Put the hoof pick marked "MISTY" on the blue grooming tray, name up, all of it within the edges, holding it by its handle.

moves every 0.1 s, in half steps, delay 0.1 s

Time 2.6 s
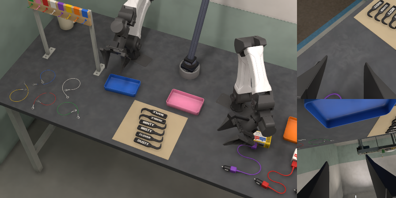C551 R451865585471558424593501464075 L566865492434572479480511597075

hold
L495500501494508499500
L475500511476536493500
L441500526442584484500
L407506543399644478500
L384518555355698478500
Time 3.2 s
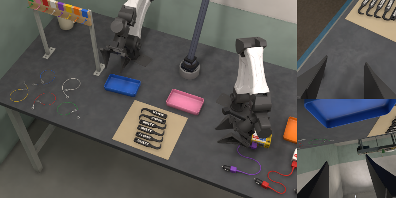C551 R451865585471558424593501464075 L560865496433572485510530595075

L373536558323736489500
L361548551307756505500
L347548540310754523500
L333536536327734538500
L336520538361696544500
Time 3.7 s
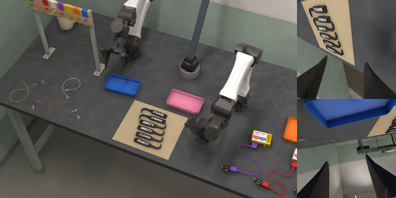C551 R451865585471558424593501464075 L531873507432571514539553424075

L369506537403640536500
L418502526445582523500
L459500511
hold
L489500498495504501500
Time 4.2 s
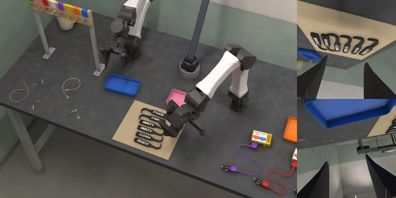C551 R451865585471558424593501464075 L511875513435570530460502408075

L491500495495502501460
L470510503497502501460
L434526517497500501469
L408538530
L401542535
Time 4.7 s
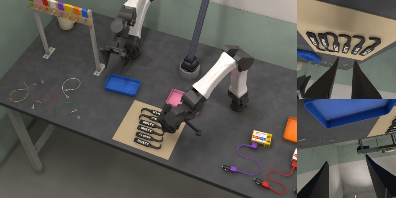C551 R451865585471558424593501465075 L505877515436571530459501409031

L414534528
L431524520496500502500
L452514511
hold
hold
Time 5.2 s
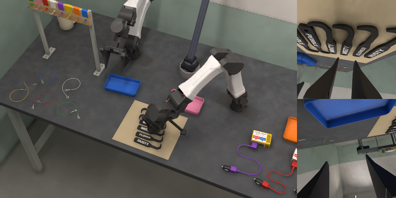C551 R451865585471558424593501464075 L491883520435571529459500409031

hold
L490518513503500502500
L488534525509500505500
L487542530510500506500
L490544524509500505500
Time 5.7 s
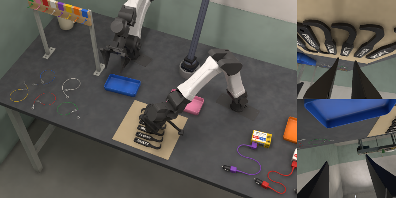C551 R451865585471558424593501464075 L489885522433568530459500409031

L494540515
L497536510
L499532509
L501528510
hold
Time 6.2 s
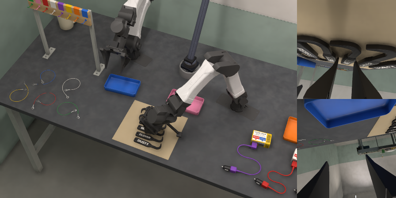C551 R451865585471558424593501464075 L488891524432566531460501409031

hold
L504520509504500498469
hold
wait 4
R502478501 L501478503500500500500
R503456502 L495440497499500502500
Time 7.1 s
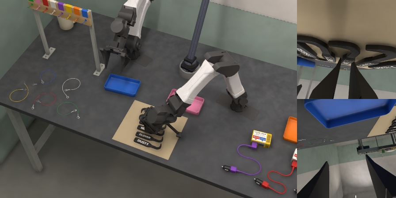C551 R451865585471558424593501464075 L487891523431566530460501408021

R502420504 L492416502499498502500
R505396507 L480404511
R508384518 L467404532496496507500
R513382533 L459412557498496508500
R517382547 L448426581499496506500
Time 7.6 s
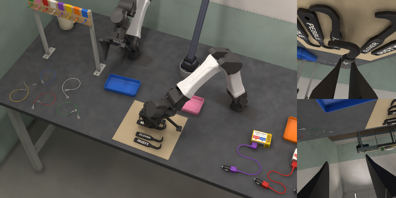C551 R451850587471558424594501465075 L486880525432567530461502408021

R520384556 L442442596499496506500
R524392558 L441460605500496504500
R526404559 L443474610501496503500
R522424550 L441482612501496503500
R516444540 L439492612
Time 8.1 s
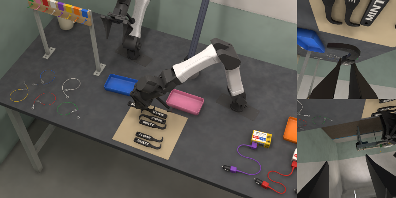C551 R455826597471558424594501465075 L476871545430566528464501407021

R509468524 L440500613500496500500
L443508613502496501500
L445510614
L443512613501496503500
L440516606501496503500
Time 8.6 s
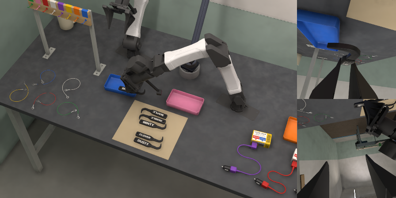C551 R457819602471558424594501465075 L465871569430566527466502406021

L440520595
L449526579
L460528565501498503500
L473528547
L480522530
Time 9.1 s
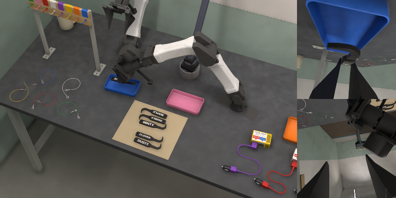C551 R457819602471558424594501465075 L455876587429566525468501405021

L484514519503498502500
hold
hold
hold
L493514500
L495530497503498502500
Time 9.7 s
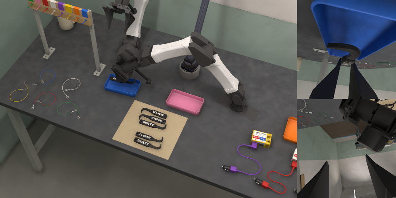C551 R457819602471558424594501465075 L454879590429566525469502405021

L499548495504498500500
L504564493
L505564491
L503558490
L503546495
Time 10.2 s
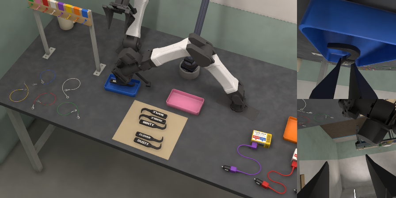C551 R457819602471558424594501465075 L453885589428564526469503405021

L502536497
hold
hold
hold
L501506498501500498513
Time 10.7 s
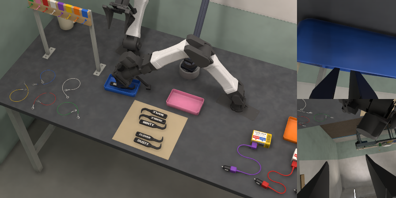C551 R457819602471558424594501465075 L453889589427564526469503405021

L499494502500500500500
L497492501
L498492499
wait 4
L497466498
L499438497501500503500
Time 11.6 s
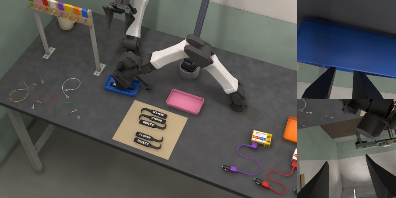C551 R457819602471557424594501465075 L453889589428564526469503405034

L507404495
L522378490
L546374481501502503500
L566386474
L570408471500502500500
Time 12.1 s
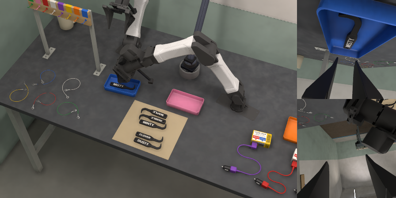C551 R457819602471557423594501465075 L457874588428565526469503405034

L565438476
R499498502 L546468485499500497500
hold
R501498503
hold
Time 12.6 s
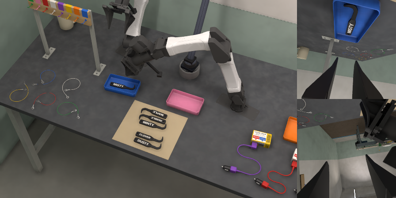C551 R457819602471557424594501465075 L467861584428564526468503405034

hold
hold
hold
hold
hold
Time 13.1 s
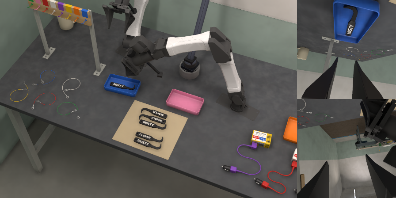C551 R457819602471558424594501465075 L467861584428564526469503405034

hold
hold
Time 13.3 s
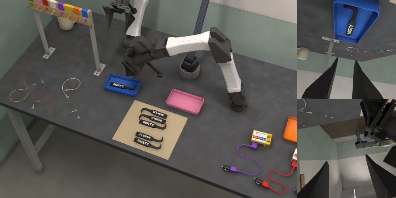C551 R457819602471558424594501465075 L467861584428564526469503405034

hold
hold
hold
hold
hold
hold
hold
hold
hold
hold
hold
hold
hold
hold
hold
hold
hold
hold
hold
hold
hold
hold
hold
hold
hold
hold
hold
hold
hold
hold
hold
hold
hold
hold
hold
hold
hold
hold
hold
hold
hold
hold
hold
hold
hold
hold
hold
hold
hold
hold
hold
hold
hold
hold
hold
hold
hold
hold
hold
hold
hold
hold
hold
hold
hold
hold
hold
hold
hold
hold
L509496496
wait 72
done
